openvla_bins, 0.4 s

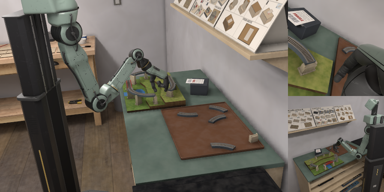R 99 -40 1876, 8 88 47, 99 -4 -10, 24, tips 19 26 149, 20 86 150, 8 52 89, -13 48 80. Base. Camera 876, -6 -91 -42

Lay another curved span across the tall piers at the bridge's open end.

193 145 94 135 176 150 53 128 128 128 128 128 128 128 128 128 128 128 128 128 128 128
